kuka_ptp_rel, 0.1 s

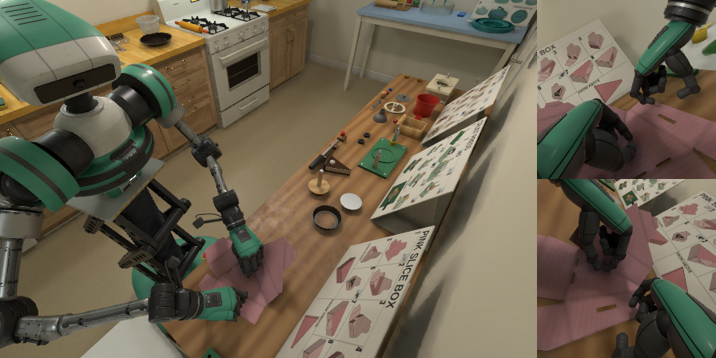R joints 30 56 -36 105 64 -52 -7, 506 -212 893, 6 6 -100, 79 61 9, 25, tips 16 18 107, 16 75 108, 6 43 75, -10 40 66, -21 39 60. L joints 30 12 -47 97 18 -48 24, 511 -106 898, 19 -35 -92, -81 47 -35, 0, tips 15 -38 123, 16 -57 125, 6 -44 74, -10 -40 66, -22 -39 59. Torso joints 302. Base. Camera 712 -393 1658, -27 64 -72, 93 36 -2

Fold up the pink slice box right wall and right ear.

R: PTP_REL {A1 -0.21, A2 -0.29, A3 -0.18, A4 -0.47, A5 -0.10, A6 0.47, A7 -0.46}
R: GRIP(21.6)
R: SET_thumb({thumb_x 0.1, thumb_y 2.4, thumb_z -0.2})
R: SET_index({index_x -0.4, index_y -1.1, index_z -0.3})
L: GRIP(23.4)
